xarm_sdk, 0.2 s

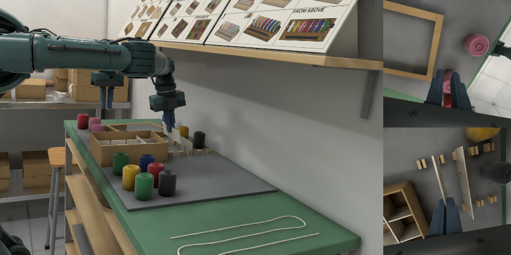R 603 -99 89, 20 -3 -98, 96 -18 21, 1. L 481 155 125, -1 0 -100, -100 0 1, 13. Base. Camera -69 -1077 369, 60 77 -22, 80 -60 9
right.set_servo_cartesian([602.6, -99.4, 89.0, 168.2, -0.3, 79.7])
right.set_gripper_position(10)
left.set_servo_cartesian([481.2, 154.8, 125.3, 179.3, 0.1, -89.9])
left.set_gripper_position(100)
base.move(0.0, 0.0, 0.0)

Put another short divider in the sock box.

right.set_servo_cartesian([562.6, -101.1, 113.0, 166.8, -0.4, 79.7])
right.set_gripper_position(1)
left.set_servo_cartesian([480.7, 154.8, 125.9, 179.4, 0.2, -89.9])
